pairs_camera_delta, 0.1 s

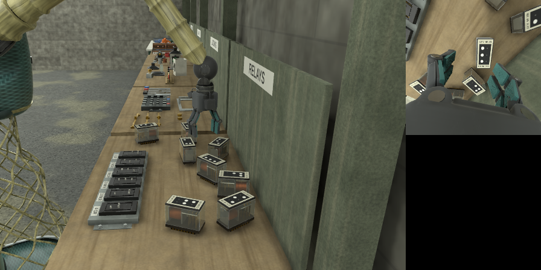R 5 -16 1255, -2 94 33, 89 -13 43, 80. Base. Camera 1481, 1 -94 -34

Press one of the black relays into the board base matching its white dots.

position x=+25 y=+39 z=+29 rotation rx=+0.3 ry=-12.5 rz=-5.0 | base forward=+0 left=+0 turn_left=+0.0
